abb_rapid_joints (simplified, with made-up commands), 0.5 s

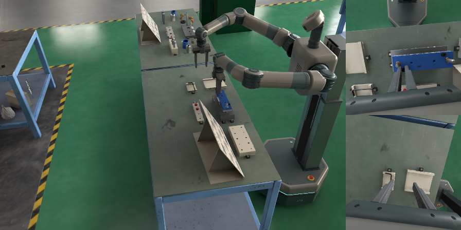R joints 113 43 -118 80 -72 82 -61, 690 -359 163, 0 0 -100, -100 -5 0, 67. L joints 99 5 -99 82 -79 83 -98, 615 -72 114, -1 -1 -100, -11 99 0, 12. Torso joints 679. Base. Camera 1010 1671 1360, -3 -78 -63, -100 8 -5
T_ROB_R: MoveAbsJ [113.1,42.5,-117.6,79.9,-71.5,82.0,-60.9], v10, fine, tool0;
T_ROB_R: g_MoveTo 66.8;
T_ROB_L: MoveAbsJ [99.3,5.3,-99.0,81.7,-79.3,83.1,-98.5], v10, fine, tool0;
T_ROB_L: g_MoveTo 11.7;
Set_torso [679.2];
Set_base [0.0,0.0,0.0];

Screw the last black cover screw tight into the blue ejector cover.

T_ROB_L: MoveAbsJ [102.8,4.5,-104.3,81.5,-75.2,79.0,-43.2], v50, fine, tool0;
T_ROB_L: g_MoveTo 75.8;
Set_base [-0.1,-0.1,0.0];
